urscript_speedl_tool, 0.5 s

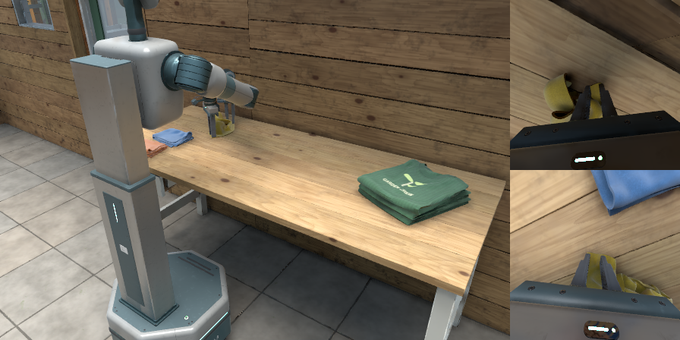R -249 832 1979, 0 100 1, -37 -1 93, 24. L -164 832 2157, 0 100 0, 100 0 -4, 20. Base. Camera 1648, -1 47 88, 100 3 0

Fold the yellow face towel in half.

speedl(in_tool([0.000, 0.010, 0.000, 0.01, 0.00, 0.00]), a=5) # right
rq_move(236) # right
speedl(in_tool([0.001, -0.006, 0.002, -0.01, -0.01, 0.00]), a=5) # left
rq_move(237) # left
set_base([0.000, 0.000, 0.000])
